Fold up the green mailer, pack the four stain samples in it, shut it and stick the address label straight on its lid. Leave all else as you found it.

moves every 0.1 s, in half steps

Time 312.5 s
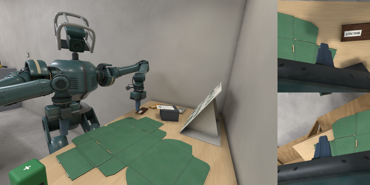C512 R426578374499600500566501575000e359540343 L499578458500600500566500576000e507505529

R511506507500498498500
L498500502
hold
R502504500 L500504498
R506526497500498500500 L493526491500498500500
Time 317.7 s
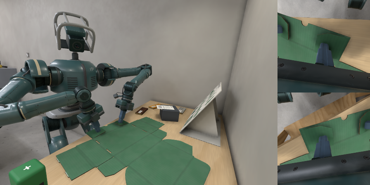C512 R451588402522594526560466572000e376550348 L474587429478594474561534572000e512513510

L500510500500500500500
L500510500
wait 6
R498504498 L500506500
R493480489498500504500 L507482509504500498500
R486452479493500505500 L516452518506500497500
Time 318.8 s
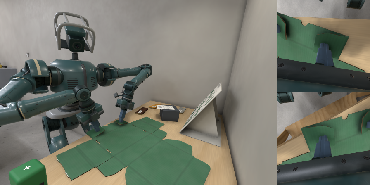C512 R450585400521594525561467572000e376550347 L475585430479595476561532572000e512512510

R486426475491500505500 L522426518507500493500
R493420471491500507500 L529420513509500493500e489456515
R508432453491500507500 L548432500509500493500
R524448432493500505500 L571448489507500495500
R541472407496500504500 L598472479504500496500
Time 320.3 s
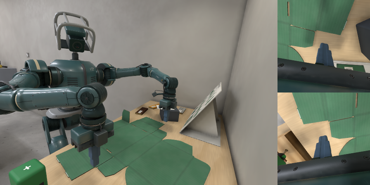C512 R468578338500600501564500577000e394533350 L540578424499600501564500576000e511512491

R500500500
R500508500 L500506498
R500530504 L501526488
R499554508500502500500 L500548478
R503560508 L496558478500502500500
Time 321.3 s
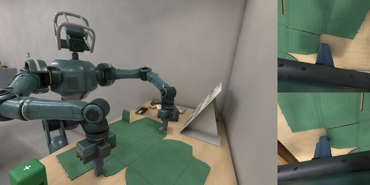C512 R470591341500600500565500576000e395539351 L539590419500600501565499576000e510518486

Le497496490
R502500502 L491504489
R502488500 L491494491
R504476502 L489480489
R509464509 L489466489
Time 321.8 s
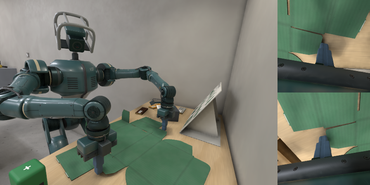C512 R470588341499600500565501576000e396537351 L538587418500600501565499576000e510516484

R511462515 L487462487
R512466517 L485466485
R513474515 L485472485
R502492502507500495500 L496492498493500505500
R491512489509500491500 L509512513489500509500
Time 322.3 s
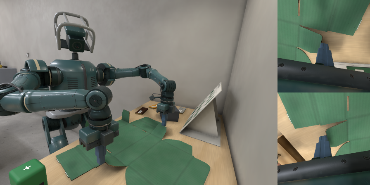C512 R471582342501600502565498576000e397534351 L537582417498600499565502576000e509513485

R484528480511500491500 L516526520489500509500
R486530483511498491500 L514530517489500509500
R491534489511500491500 L509534509489500509500
R498534498509500491500 L502534502489500507500
R507522507509500493500 L495520493491500505500
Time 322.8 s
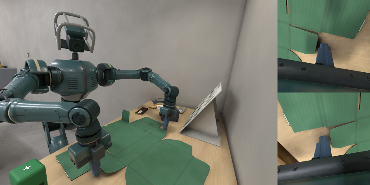C512 R468590340509599511564486575000e390540349 L539590419491599489564514575000e511519491

R511506515507500495500 L489506487493500505500
R513488515507500495500 L486492483493500507500
R511476513507500495500 L486480483493500507500
R515464515509500493500 L486464483491500507500
R520458524509498493500 L480458478491500507500
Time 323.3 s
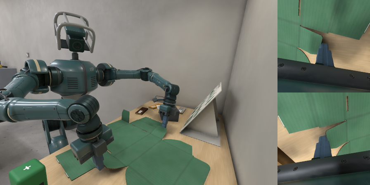C512 R471586342513598516564479574000e390539349 L537586417486598484563521575000e512519491

R525458532 L473458469
R531462539 L465462461
R538470546 L458470452
R540476546 L460474452e489480467
R544488550502500498500 L458486450498500502500e489488465
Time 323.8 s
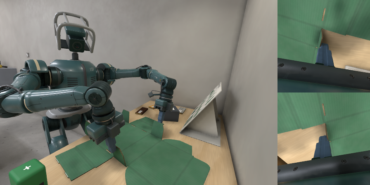C512 R480576353515597519563476574000e397536352 L528576406484597482563524574000e510515486

R543500552504500496500 L457500448496500504500e489498467
R542518550507500495500 L456518450493500505500
R538530546509500493500 L462532456491500507500
R531538535509500493500 L471540465491500507500
R522540526509500493500 L478540474491500507500
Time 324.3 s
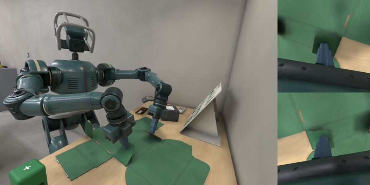C512 R490583364520595525561468572000e404539357 L518582395479595476562532572000e508518479

R513534515 L487534485
R505528509502500496500 L493526491
R502522502 L498522498
R500520500 L498520498
L500514500
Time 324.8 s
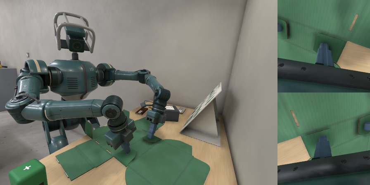C512 R491588366523594526560465572000e404543358 L517587393478594474561534571000e508522478

hold
R500508500
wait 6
R500504498 L502508502
R493480489498500504500 L507484511502500498500
R484450482495500506500 L514454519506500497500
R478424482491500507500 L514426525509500493500
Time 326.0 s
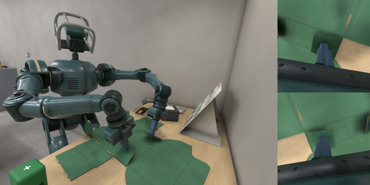C512 R489581364520595524561469573000e403541356 L518581395480595477562531572000e508520479

R472418493491500509500 L506420525509500491514
R466428519491500507500 L487446527515500487500
R458442546493500505500 L469478527522500484540e490452497
R448462580 L447518527528500476536
R440474603 L437542526528500475500
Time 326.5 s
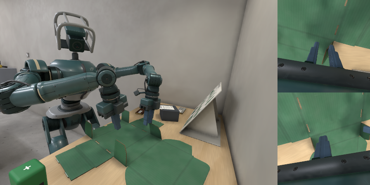C512 R478566375516597518563476574000e399533353 L511575403495600494565507576031e507507480

R437484615 L456536518520500484500
R439484617500500502500 L483514506
R447488616
R455492612498500504500
R470498608494500503500 L500500500
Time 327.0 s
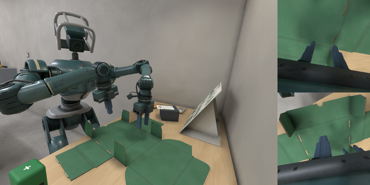C512 R465562405515598516563478574000e399533353 L507578404500600500565500576045e505506477

R482504607491500505500
R496510604489500505500
R505514601486500505500
R513516602483500506500e580468574
R517518600483500506500e575460581
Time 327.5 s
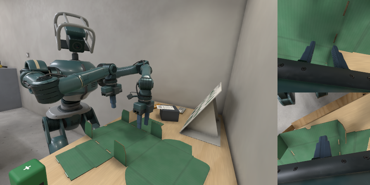C512 R466565432510599503564491576000e418528367 L507578404500600500565500576045e505507477

R517518596483502506500e570468593
R516516590486502505500e560466594
R509514557492500503500e535478561
R504504520
R500500500500500500500
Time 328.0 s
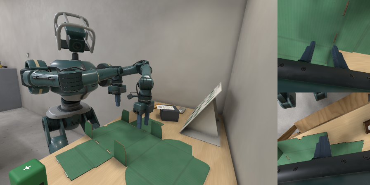C512 R468568447506600495565500576000e430521384 L507578404500600500565500576045e505507477

hold
hold
R510514503 L498532500
R520532504502498500500 L496560500
R518554502 L496560502
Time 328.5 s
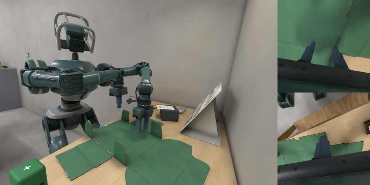C512 R471573448506600495564500576000e430523385 L507586404500600500565500576045e506509476

R510566499 L498538500
R509556495 L498524500
R513536489498500498500 L500520500
R515512487495500493500
R517494486491500487500
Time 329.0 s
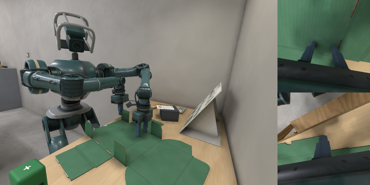C512 R474582446509599492564500577000e430528385 L506589404500600500565500576045e506512476

R518482484486500483500
R520476478484500480500
R524476476482500478500
R526480474482502478500
R529482473482502478500
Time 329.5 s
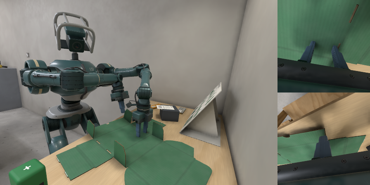C512 R479577441526594478564500577000e430521386 L506589404500600500565500576045e506512475

R535484465482502478500
R540484463482500478500
R542486462482500478500
R544492458482502478500
R542498458482502480500
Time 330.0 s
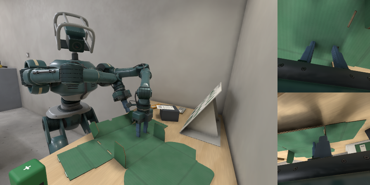C512 R487572433544583464564500577000e430515386 L507589404501600500565500576045e506512475

R540506459485502485500
R535512465491502489500 L498504504502496502500
R529518473495502493500 L502460502499478506500e499474512
R518522484 L508408501495458508500e498450524
L518384498493446507500e497446528
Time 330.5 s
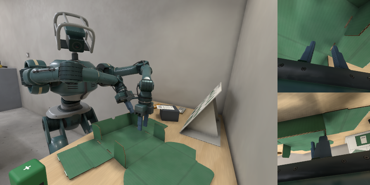C512 R493570428551576459564499577000e429514386 L507577404498600497548504588045e506507478

R504524496 L526402496495444510500e496460520
L545440492497438512500
L557474489497436512500
L565498490499432512500
L569504488499432512500
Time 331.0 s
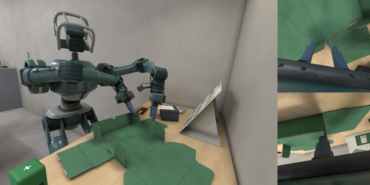C512 R494570427551575458564499577000e430513386 L520566402491599491492508599045e505504479

L571506489499432512500
L567506488499436512500
L545506492499460508500
L518504496500484502500
hold
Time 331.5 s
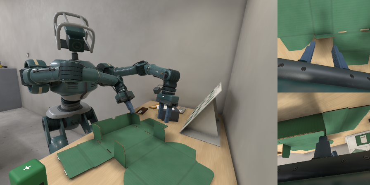C512 R494570427551575458564499577000e430513386 L531566400489598487455507589045e505508475

hold
R500524498
hold
L504504500
L506504499
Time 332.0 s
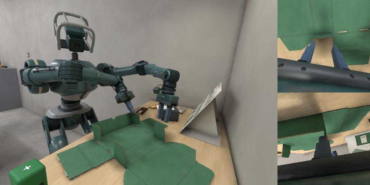C512 R494570427551575458564499577000e430513386 L531566400489598487456507589045e505508475

hold
L502504498
hold
hold
R505520494
R507516493
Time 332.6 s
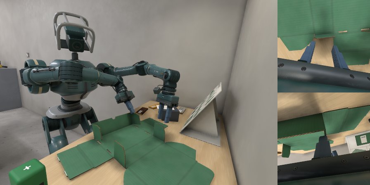C512 R494570427551575458564499577000e430513386 L531566400489598487456507589045e505508475

R511516489
R513516489
R513518489
R511518489
R509518491
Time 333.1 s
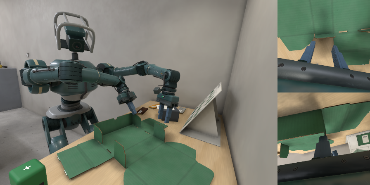C512 R497571424550576458564500576000e429514385 L531567400489598487456507589045e505508475

R509518493
hold
hold
hold
L507510487500508500500
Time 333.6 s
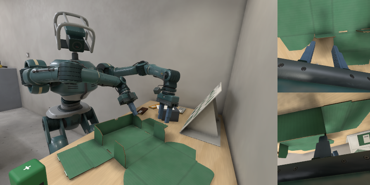C512 R498571423550576458565500576000e429514385 L531567400489598487456507589045e505508475

L511520473500514500500
L506540478
L503550494500504500500
L499546506
L493530509
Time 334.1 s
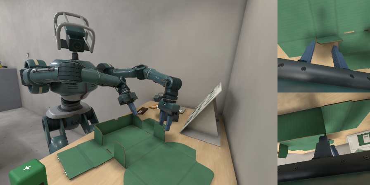C512 R498571423550576458565500576000e429514385 L532575397488598488462507592045e503515469

L489512511
L487500513
L480494518504498502500e506480521
R500514502 L476490520504496502500e506476523
L472490522504492504500e506476527
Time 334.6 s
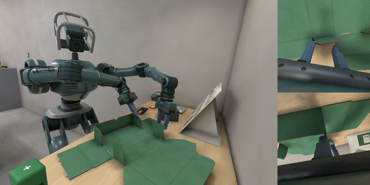C512 R498571423550576458565499576000e429514385 L529574400489598486460509591046e505510476

L470490523506488505500
L465490527507484507500
L463492527507480507500
L463498527507478507500
L463502527507478507500
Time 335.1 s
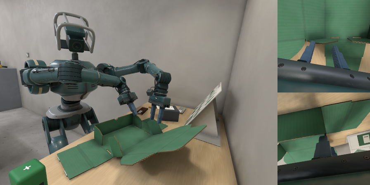C512 R498571423550576458565499576000e429514385 L522570405489598486445506583045e507504483

L463506527507478507500
L463510529508478505500
L465514527508480505500
L465518527506482505500
L469522527506488505500
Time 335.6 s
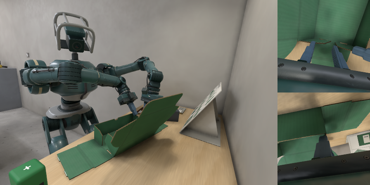C512 R498571423550576458565499576000e429514385 L513569410489598486430503572045e507500490

L472526525506492505500
L476528524
L482528520
L493526513
L499522506
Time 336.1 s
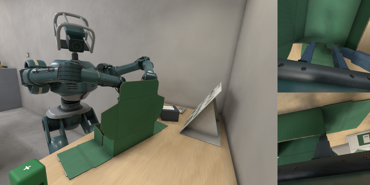C512 R498571423550576458565500576000e429514385 L507573415488598486428501570044e508500495

L504520504
L504520502e499498494
hold
hold
L506520503
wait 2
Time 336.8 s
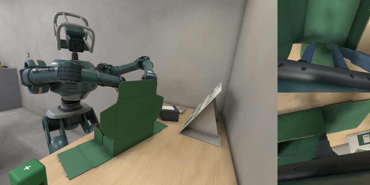C512 R498571423550576458565499576000e429514385 L506573415488598486428501570044e508499495

L506520505
R498512502 L508520505
R481494508
R461474512503500508500
R439464490511502515500e474484457 L508520505
R424466455518504522500e453490425
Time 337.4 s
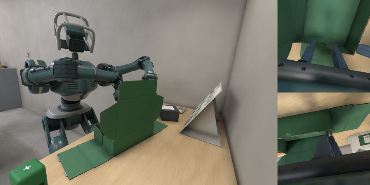C512 R488566423545581462565500576000e427512382 L507573416488598486428501570044e508499495

R412478428525506528500
R408482413527506533500
R410488405527506533500
R413492402525506530500
R421496398524504526500
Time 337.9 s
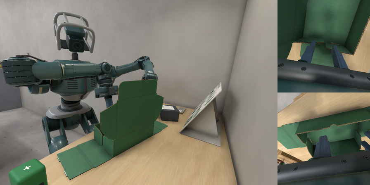C512 R465562400521596481569499573000e405513357 L507573416488598486428501570044e508499495

R428500393520502524500
R436506386516502520500
R445510382513502515500
R450514385509502513500
R454520389507500511500
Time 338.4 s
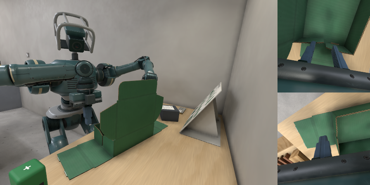C512 R449564371507600494569500572000e379518344 L507573416488598486428501570044e508499495

R457526400507500509500
R458532408507500507500
R463540420505500507500
R464544428503500506500
R468548435504500504500
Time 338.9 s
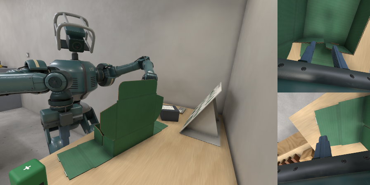C512 R438573349501600499569500572000e364524342 L507573416488598486428501570044e508499495

R469546439504500504500
R482530460
hold
R502502498
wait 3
R504502500
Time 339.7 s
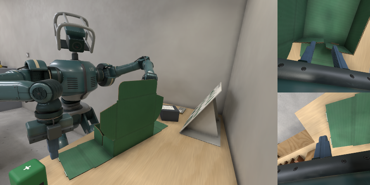C512 R434578342500600500569500572000e359526342 L507573416488598486428501570044e508499495

R506502501
hold
hold
hold
R502528498
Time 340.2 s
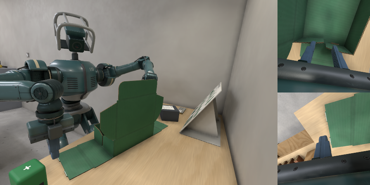C512 R435578342500600500569500572000e360526342 L507573416488598486428501570044e508499495

R502554500e500510500
R502564502
R508552505
R509536507
R511518507
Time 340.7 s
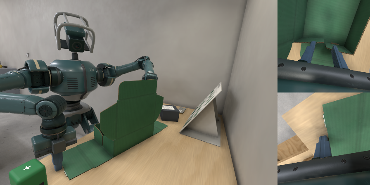C512 R435590343500600500569500572000e361530342 L507573416488598486428501570044e508499495

R511506509
R511506509
R509506507
R507504507
R507492507
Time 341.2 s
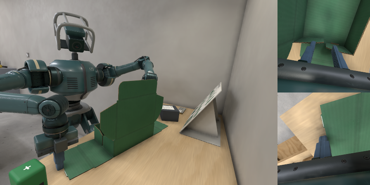C512 R436590344499600499569501572000e362530342 L507573416488598487428501570044e508499495

R509476507
R509460507
R511454509
R513452511
R517452516
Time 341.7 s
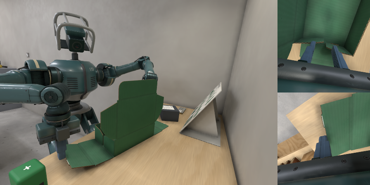C512 R438580346499600500569501572000e363527342 L507573416488598486428501569044e508499495

R524458522505500494500
R528466527509500493500
R529476529509500491500
R524488524509498491500
R504506502
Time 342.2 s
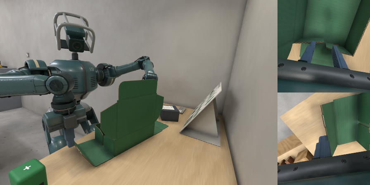C512 R443573351506600505569492572000e366525342 L507573416488598486428501569044e508499495

R480522478
R467532465502500500500
R469538465
R478542474
R487546485
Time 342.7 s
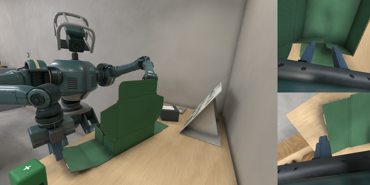C512 R436582344506600506569491572000e358528342 L507573416488598486428501569044e508499495

R495548491
R497548494
R498532496
R500512498
hold
hold
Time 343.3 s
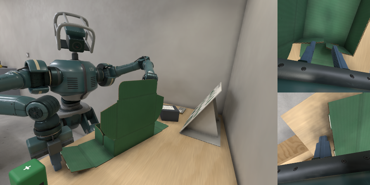C512 R435590343506600506569492572000e357531342 L507573416488598486428501569044e508499495

hold
hold
hold
R500500498
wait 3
R511504509502502498500
R520504518504502496500
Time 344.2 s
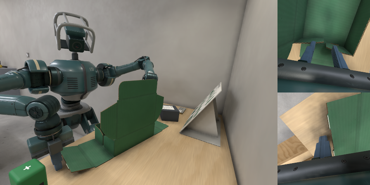C512 R436590344507600507569490571000e357531342 L507573416488598486428501569044e508499495

R520488522509500493500
R516470518513500487500e492488499
R518458518518500484500
R520458520517500486500
R524466522513500489500
